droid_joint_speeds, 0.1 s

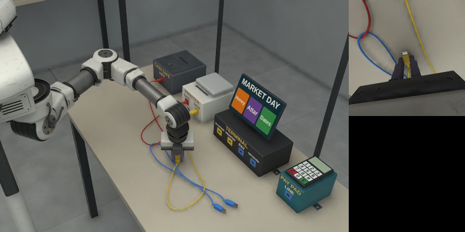R joints -36 91 96 118 98 91 40, 656 -135 14, 9 14 -99, 84 -54 0, 16. Torso joints 608. Base. Camera 104 -1010 1006, 41 67 -61, 85 -53 0

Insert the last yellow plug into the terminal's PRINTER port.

[0.09, 0.13, -0.38, -0.11, -0.27, 0.24, 0.38, 1.00, -0.033, 0.000, 0.000, 0.00]
